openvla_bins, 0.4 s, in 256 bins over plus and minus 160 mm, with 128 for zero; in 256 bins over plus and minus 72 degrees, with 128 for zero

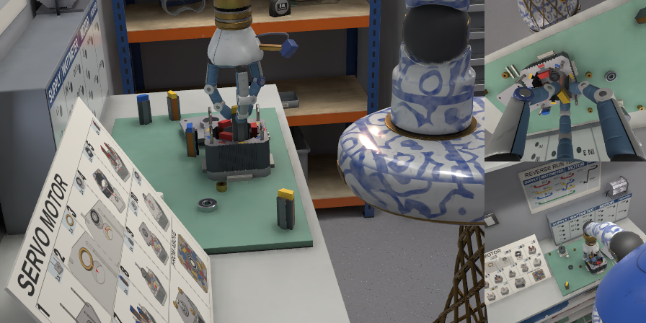R -6 -84 1228, 5 89 45, -73 34 -60, 16, tips 0 -17 146, 13 8 146, -14 8 147. Base. Camera 583, -5 -90 -43

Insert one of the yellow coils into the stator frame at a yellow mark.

128 131 129 128 128 128 2 128 128 128 128 128 128 128 128 128 128 128 128
